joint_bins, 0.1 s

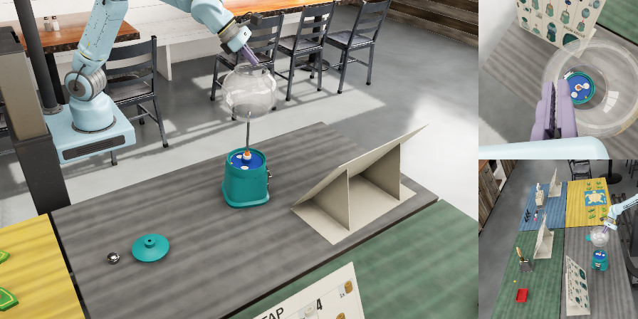R joints 46 24 -21 77 -138 -46 -20, 420 -545 456, 48 -51 -71, -72 -70 2, 4. Torso joints 520. Base. Camera -203 -1424 879, 45 68 -58, 84 -53 3

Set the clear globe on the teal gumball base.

130 130 131 138 131 141 116 2 128 128 128 128
